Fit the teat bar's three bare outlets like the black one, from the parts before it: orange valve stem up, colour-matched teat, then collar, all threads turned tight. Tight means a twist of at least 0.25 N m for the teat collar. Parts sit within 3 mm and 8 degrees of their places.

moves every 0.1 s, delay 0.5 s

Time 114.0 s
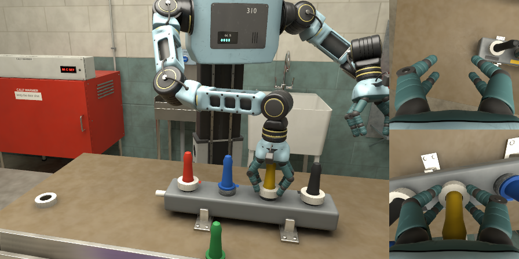C518 R548595422500600500410500543040t519472630i519528631m481528631r481472631e483536462 L616559431504590458400506503060t519538631i519462631m481462631r481538631e646526522

R499500501500574500500i501487497m501487497r501514497e501499498
R499500501500574500500i501487497m501487497r501514497e501499499
R499500501500574500500i501487497m501487497r501514497e501499499
R499500501500574500500i501487497m501487497r502514497e501499499
R499500501500574500500i502487497m502487497r502514497
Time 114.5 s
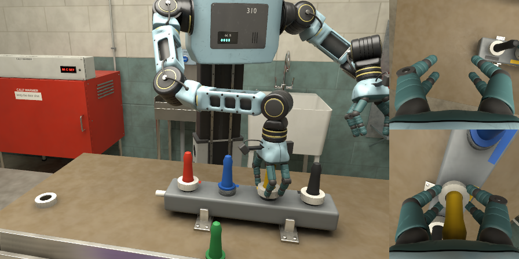C518 R549595422500600500489500599040t519472630i519528631m481528631r481471631e483536462 L616559431504590457400506503060t519538631i519462631m481462631r481538631e647526522

R499500501499573500500i502487497m502487497r502514497
R499500501499574500500i502487497m502487497r502514497
R499500501499570500500i502487497m502487497r502514497
R499500501500551500500i502487497m502487497r502514497
R499500501500529500500i502487497m502487497r502514496
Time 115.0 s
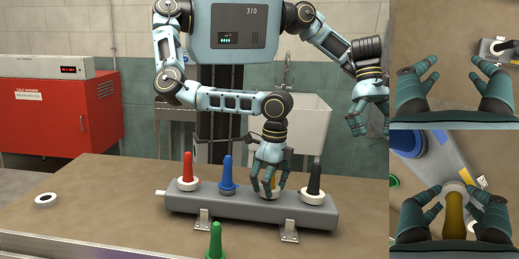C518 R549595422500600500579500561040t519472630i519528631m481528631r481471631e483536462 L616559431504590458400506503060t519538631i519462631m481462631r481538631e647526522

Ri502487496m502487497r502514496
Ri502487496m502487497r502514496
Ri502487497m502487497r502514497
Ri502486497m502486497r502514497
Rt500504500i501493499m501493499r501507499
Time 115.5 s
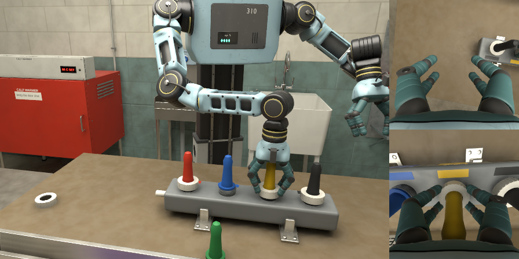C518 R549595422500600500596500470040t519472630i519528631m481528631r481471631e485539465 L616559431504590458400506503060t519538631i519462631m481462631r481538631e647526522

R499499501500498500500t500501500i500500499m500501500r500500499
R499499501500497500500t500498500i500502500m500502500r500498500
R499500501500495500500t500496500i500504500m500504500r500496500
R499500501500483500500t500494500i500506500m500506500r500494500
R499500501500464500500t500494500m500506500r500494500
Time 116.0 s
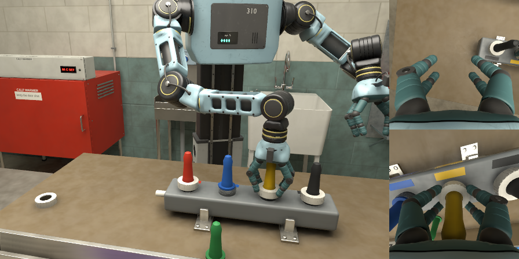C518 R549595422500600500592500461040t519472630i519528630m481528631r481471631e486539466 L616559431504590458400506503060t519538631i519462631m481462631r481538631e647526522

R499500501500446500500t500497500m500504500r500496500
R499499501500436500500r500499500
R498500501500431500500
R499499501501430500500
R498500501501429500500
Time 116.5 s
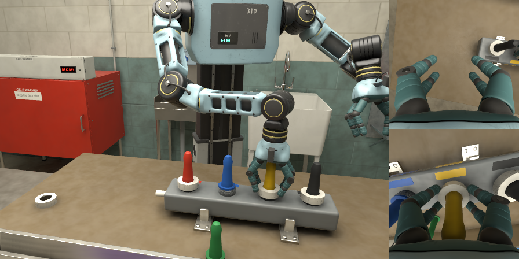C518 R549595422500600500594500467048t519467631i519532630m481532631r481467631e485539465 L616559431504590458400506503060t519538631i519462631m481462631r481538631e647526522

R498500501501430500500
R498500501500430500500
R498500500500430500500
R499499500500429500500
R499500501501429500500
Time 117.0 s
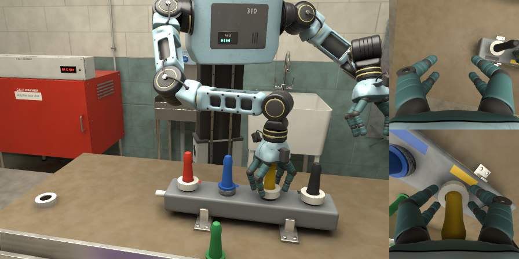C518 R549595422500600500588500547055t519464631i519536630m481536631r481464631e482535460 L616559431504590458400506503060t519538631i519462631m481462631r481538631e647526522

R499500501501429500500
R499500501501430500500
R498499501500430500500
R498499501500430500500e499491494
R499499500500429500500
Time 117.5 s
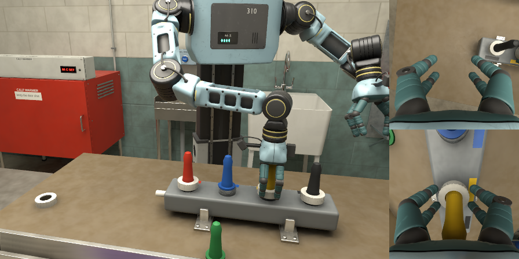C518 R549595422500600500510500599055t519464631i519536630m481536631r481464631e480530456 L616559431504590458400506503060t519538631i519462631m481462631r481538631e647526522

R499500501501429500500
R499500500500429500500
R499500501501429500500
R498500501500429500500
R498500501501430500500
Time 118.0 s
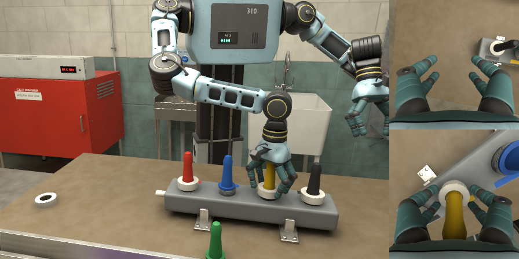C518 R549595422500600500423500564055t519464631i519536630m481536631r481464631e480525452 L616559431504590458400506503060t519538631i519462631m481462631r481538631e647526522

R498500501501430500500
R499500500501430500500
R499499500500441499500
R499499501500462499500
hold
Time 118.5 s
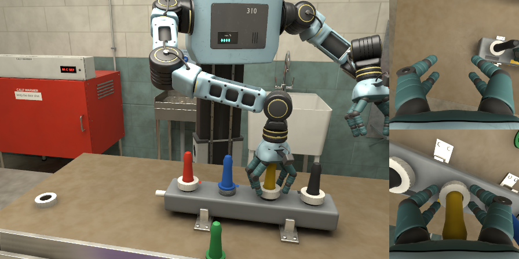C518 R549595422499600500404499472055t519464631i519536630m481536631r481464631e480521449 L616559431504590458400506503060t519538631i519462631m481462631r481538631e647526522

R498500501500494500500
hold
hold
Rt500505500i500495500m500495500r500505500
R498500501500503500500
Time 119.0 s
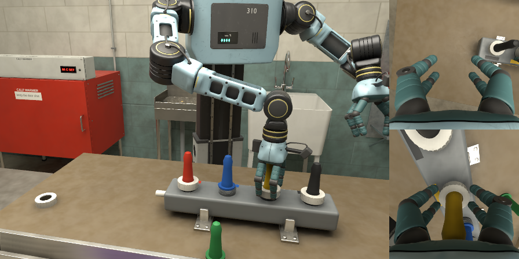C518 R549595422500600500459500409055t519464631i519536630m481536631r481464631e480518447 L616559431504590458400506503060t519538631i519462631m481462631r481538631e647526522

R498500501500521500500t500505500r500505500
R498500501500542500500t500505500i500496500m500495500r500505500
R499500501500559500500t500502500m500497500r500503500e500511506
R499500501500566500500t500510498i500484497m500484497r500516496
R499500501500569499500t500519495i500472491m500472491r500528491
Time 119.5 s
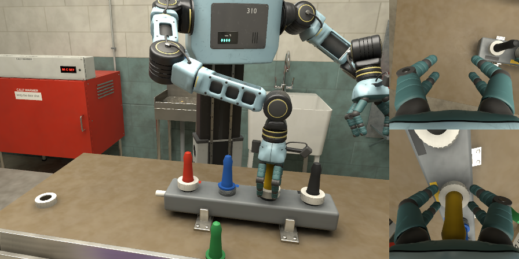C518 R549595422500600500464500407053t519465631i519535630m481535631r481465631e480517447 L616559431504590457400506503060t519538631i519462631m481462631r481538631e647526522

R499500501499570500500t500521494i500469489m500469489r500531489
R499500501499570500500t499518495i500473491m500473491r500527491
R499500501499570500500t499514496i500477493m500477493r500523493
R499500501500570500500t499512497i500480495m500480495r500520495
R499500501500570500500t499511497i500482495m500482495r500517495
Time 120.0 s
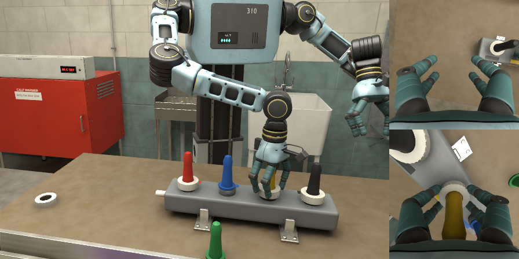C518 R549595422500600500421500438043t519470631i519530630m481530631r481471631e480520449 L616559431504590458400506503060t519538631i519462631m481462631r481538631e647526522

R498500501500570500500t499510498i500483496m500483496r500516496
R498500501499570500500i500484496m500484496r500515496
R499500501499570500500t500510498
R499500501499569500500e504513510
R499500501500569500500
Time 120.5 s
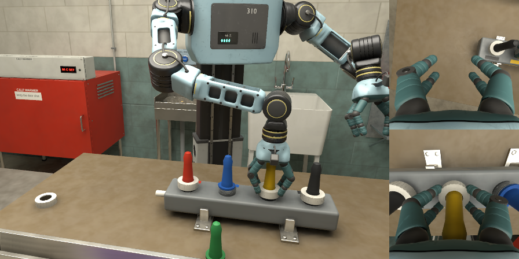C518 R549595422500600500404500529040t519472630i519529630m481528631r481472631e479524451 L616559431504590458400506503060t519538631i519462631m481462631r481538631e647526522

R498500501500570500500
R498500501500570500500
R498500501500570500500
R499500501499570500500
R499500501499570500500
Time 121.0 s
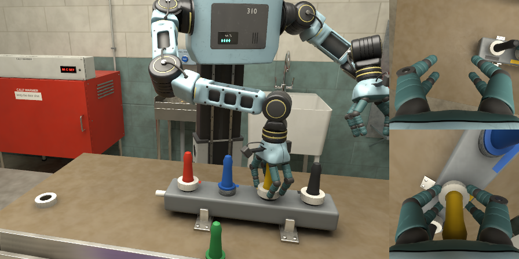C518 R549596422500600500470500595041t519471631i519529630m481529631r481471631e480528454 L616559431504590458400506503060t519538631i519462631m481462631r481538631e647526522

R499500501500570500500
R499500501500570500500
R499500501500570500500e510512514
R499500501500566500500
R498500501500548500500
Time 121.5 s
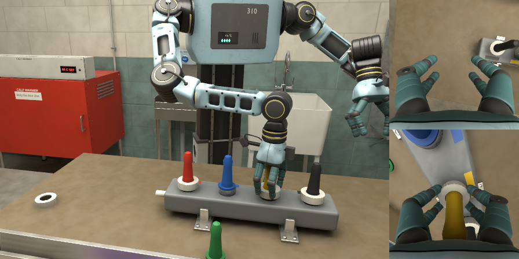C518 R549596422500600500561499579041t519471631i519529630m481529631r481471631e481533458 L617559431504590458400506503060t519538631i519462631m481462631r481538631e647526522

R499500501500528500500
hold
hold
hold
hold
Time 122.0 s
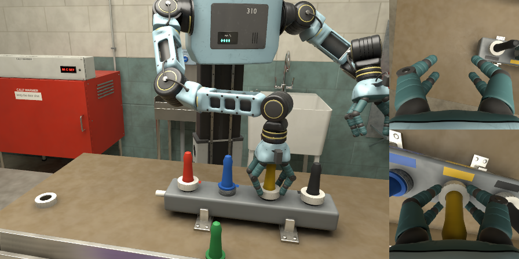C518 R549596422500600500600500496041t519471631i519529630m481529631r481471631e484537463 L616559431504590458400506503060t519538631i519462631m481462631r481538631e647526522

R499500501500498500500t500505499i500492498m500492498r500508498
R499499501500497500500t500501500i500501500m500501500r500501500
R499499501500495500500t500498500i500502500m500502500r500498500
R499500501500491500500t500496500i500504500m500504500r500496500
R499500501500475500500t500494500i500505500m500506500r500494500
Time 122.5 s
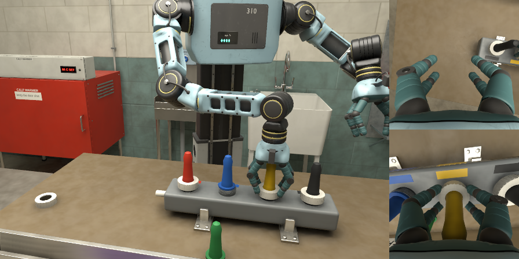C518 R548596422500600500596500472041t519471631i519529630m481529631r481471631e485539465 L616559431504590458400506503060t519538631i519462631m481462631r481538631e646526522

R499500501500456500500t499494500i500505500r500494500
R498500501500441500500t499497500r500497500
R498500501500434500500
R498500501500432500500
R498500501500432500500
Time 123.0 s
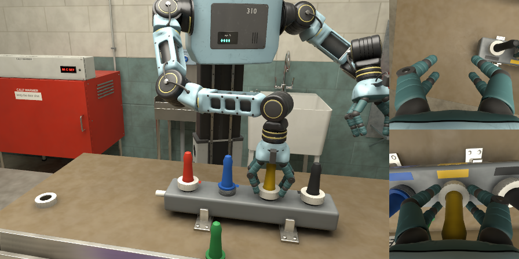C518 R549596422500600500598500479047t519468631i519532631m481532631r481468631e484538464 L616559431504590458400506503060t519538631i519462631m481462631r481538631e647526522

R499499501500431500500
R499500501500431500500
R499500501500431500500
R499500501500431500500
R498500501501431500500
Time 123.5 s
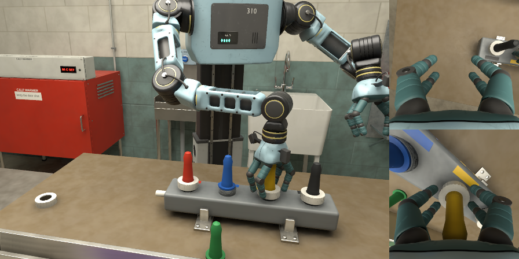C518 R549596422500600500583500556056t519464631i519536631m481536631r481464631e482535460 L616559431504590458400506503060t519538631i519462631m481462631r481538631e647526522

R498500501501431500500e499491493
R498500500501431500500
R499500500500431500500
R499500500500431500500
R499500501500432500500
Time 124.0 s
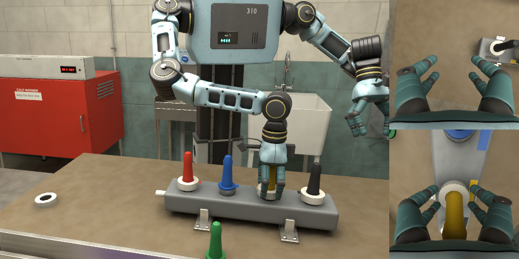C518 R549596422500600500512500599056t519464631i519536631m481536631r481464631e480530455 L616559431504590457400506503060t519538631i519462631m481462631r481538631e647526522

R499500501500432500500
R499499501500431499500
R498500501501431500500
R498500501500435500500
R498500501500452500500
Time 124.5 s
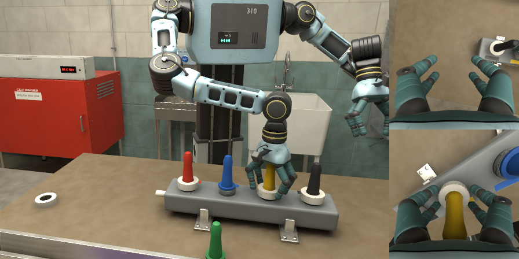C518 R548596422500600500426500567056t519464631i519536631m481536631r481464631e480526452 L616559431504590458400506503060t519538631i519462631m481462631r481538631e647526522

hold
hold
hold
hold
hold
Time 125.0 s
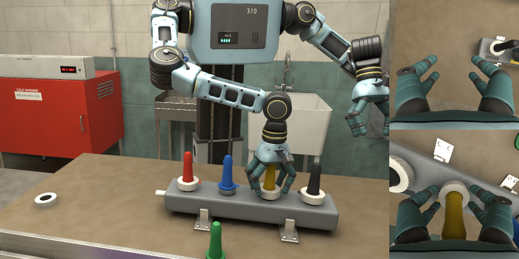C518 R548596422499600500404499472056t519464631i519536631m481536631r481464631e480521449 L616559431504590458400506503060t519538631i519462631m481462631r481538631e647526522

Rt500510500i500490500m500490500r500505500
R498500501500503500500
R498500500500521500500t500505500i500495500m500495500r500505500
R498500500500542500500t500499500i500501500m500501500r500505500
R499500501500559500500m500501500r500505500
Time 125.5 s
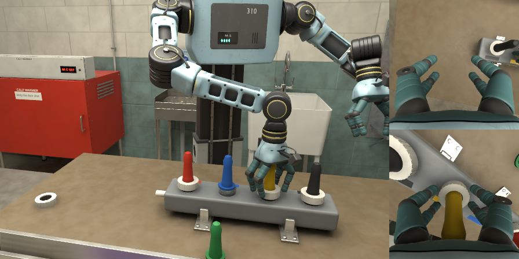C518 R548596422500600500410500457056t519464631i519536631m481536631r481464631e479520449 L616559431504590458400506503060t519538631i519462631m481462631r481538631e647526522

R499500501500566500500t500504499i500494499m500494499r500505499e501512508
R499500501500568500500t500514497i500480495m500479495r500519495
R498501500500569500500t500522494i500467489m500467489r500531489
R498500500499569500500t500524492i500465486m500465486r500535486
R498500500499570500500t500522493i500467487m500468487r500533487
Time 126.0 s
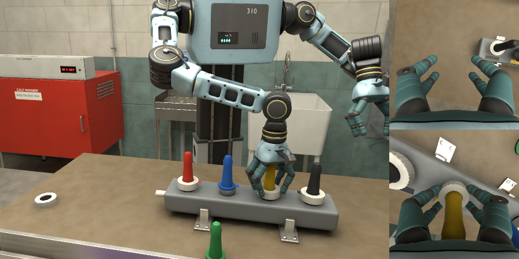C518 R548596422500600500402500482045t519469631i519530631m481531631r481469631e479521449 L617559431504590458400506503060t519538631i519462631m481462631r481538631e647526522

R499500500499570500500t499520494i500470489m500470489r500530489
R498500500500570500500t499518495i500472490m500472490r500528490
R498500500500569500500t499517495i500473491m500474491r500526491
R498500500500569500500i500474491
R498500501499569500500t500516495m500475491r500525491
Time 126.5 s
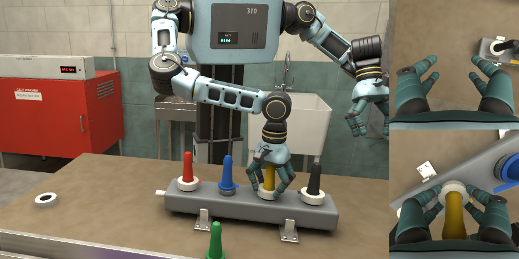C518 R548596422500600501427500568039t519472630i519527631m481527631r481472631e479525452 L616559431504590457400506503060t519538631i519462631m481462631r481538631e647526522

R498500501499568500500t500516496i500475492r500525492e505513512
R498500501499561500500
R498500501500552500500
R498500501500545500500
R498500501500541500500
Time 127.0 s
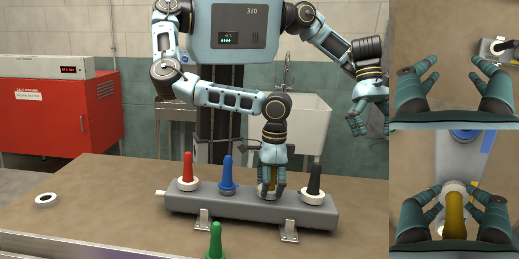C518 R549596422500600501514499599039t519472630i519528631m481527631r481472631e480530455 L617559431504590458400506503060t519538631i519462631m481462631r481538631e646526522

R498500501500540500500
R498500501500538500500t499515496m500476492r500524492
R498500501500528501500
R498500501500517501500
Rt500516496m500474491
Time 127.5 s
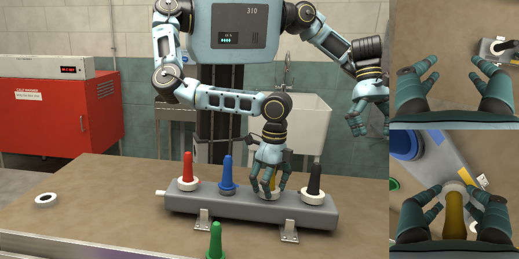C518 R549596422500600500579499561039t519472630i519528631m481527631r481472631e481534459 L616559431504590458400506503060t519538631i519462631m481462631r481538631e646526522

Rt500517496i500474491r500525492
hold
hold
hold
R498499501500509500500
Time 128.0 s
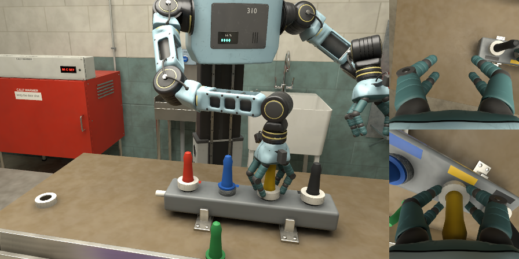C518 R549596422500600500596500527040t518472630i519528631m481528631r481472631e483536461 L616559431504590458400506503060t519538631i519462631m481462631r481538631e646526522

R498499501500516500500
R498500501500516500500t500516496i500475492r500524493
hold
hold
hold
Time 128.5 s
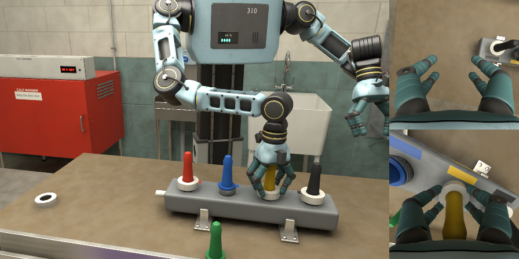C518 R549596422500600500597500525040t519472630i519528631m481528631r481472631e483536461 L616559431504590458400506503060t519538631i519462631m481462631r481538631e646526522

Rm500475492r500523493
hold
R498499501t500508498i500487497m500487497r500512497
Rt499500500i500499500m500501500r500501500
R498498501t500498500i500502500m500502500r500498500
